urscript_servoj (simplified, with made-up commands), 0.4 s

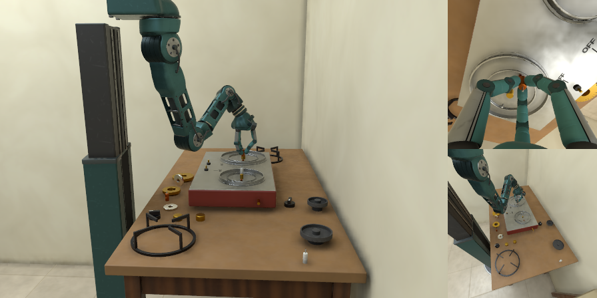R joints -50 14 116 -34 -103 -138, 368 250 129, -1 -1 -100, -99 14 0, 9, tips 0 -13 151, 11 6 152, -11 6 152. Torso joints 760. Base. Camera 229 -1298 527, 4 97 -24, 100 -4 -1
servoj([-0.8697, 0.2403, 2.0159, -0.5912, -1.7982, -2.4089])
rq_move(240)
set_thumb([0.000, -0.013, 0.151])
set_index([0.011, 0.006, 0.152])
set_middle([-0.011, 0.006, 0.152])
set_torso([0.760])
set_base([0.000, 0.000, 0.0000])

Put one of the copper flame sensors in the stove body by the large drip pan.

servoj([-0.8827, 0.2381, 1.9684, -0.5779, -1.7446, -2.3851])
rq_move(255)
set_thumb([0.000, -0.003, 0.147])
set_index([-0.003, -0.001, 0.144])
set_middle([0.003, -0.001, 0.144])
set_base([0.000, 0.000, -0.0004])
